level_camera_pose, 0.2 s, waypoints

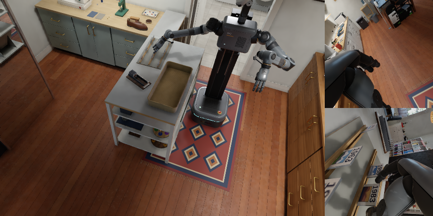R 9 1522 1915, -55 82 16, -41 -10 -91, 35, tips 17 11 123, 27 81 124, 6 44 74, -13 40 67. L 765 1203 1168, 0 100 0, 29 0 96, 96, tips 17 13 122, 29 -106 123, 6 -107 125, -18 -107 121. Base. Camera 1583, 4 79 61, 100 -6 0
R502880729445582516459490409035t500500500i500500500m500500500r500500500 L691801542500600500529500596096t500500500i500500500m500500500r500500500 B500500500

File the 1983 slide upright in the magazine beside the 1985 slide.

R502880729445582516459490409028t500505500i499495500m500500499
